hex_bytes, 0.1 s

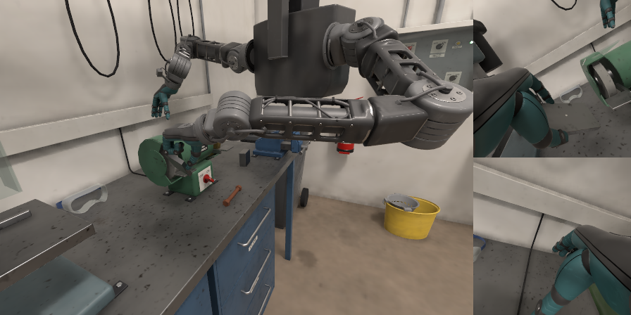R -331 151 957, -15 98 -15, -72 -1 69, 96, tips 15 -12 123, 21 106 124, 4 106 125, -13 107 122. L -161 200 537, -37 88 28, 82 46 -36, 31, tips 18 -16 125, 17 -80 126, 6 -45 63, -10 -43 56. Base. Camera 1364, -2 35 94, 100 6 0

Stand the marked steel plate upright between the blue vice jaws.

8008008008008008000008008008008008008008008008008008008008697F880E8098088EAD4A800800800800800800800800800800800800800800800
